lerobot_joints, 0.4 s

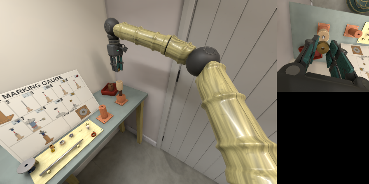R joints 112 4 93 67 108 102 -167, 776 197 294, 1 0 -100, -80 60 -1, 30. Torso joints 489. Base. Camera 139 7 536, 83 6 -56, 8 -100 0
{"j1.pos": 111.8, "j2.pos": 3.5, "j3.pos": 93.1, "j4.pos": 67.1, "j5.pos": 108.2, "j6.pos": 101.8, "j7.pos": -166.9, "grip.pos": 27, "t1.pos": 488.9, "forward.pos": 0.0, "left.pos": 0.0, "turn_left.pos": 0.0}

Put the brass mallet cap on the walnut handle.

{"j1.pos": 111.4, "j2.pos": 3.8, "j3.pos": 92.9, "j4.pos": 67.8, "j5.pos": 108.0, "j6.pos": 101.4, "j7.pos": -166.5, "grip.pos": 18, "t1.pos": 488.9, "forward.pos": 0.0, "left.pos": 0.0, "turn_left.pos": 0.0}
